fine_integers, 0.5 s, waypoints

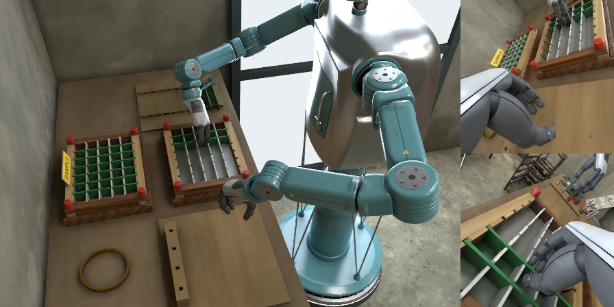R 488 -42 60, 1 6 -100, -19 98 6, 14, tips 15 33 125, 21 62 125, 4 61 125. L 413 333 138, 0 0 -100, -74 68 0, 33, tips 15 -23 124, 21 -71 125, 4 -71 126. Base. Camera 507 1091 1065, -7 -72 -69, -100 10 0
48812,-4175,5992,-2927,31077,903,1359,1488,3283,12471,2084,6226,12520,423,6059,12492,41343,33341,13818,12613,-28738,-6,3330,1548,-2250,12440,2130,-7070,12522,360,-7090,12567,0,0,0

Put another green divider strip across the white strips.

49192,-7899,10979,-1227,31198,756,1395,1494,3304,12469,2088,6208,12518,421,6068,12489,41375,33335,13766,12614,-28740,-7,3397,1546,-2261,12440,2127,-7076,12520,363,-7096,12563,4,-6,-3
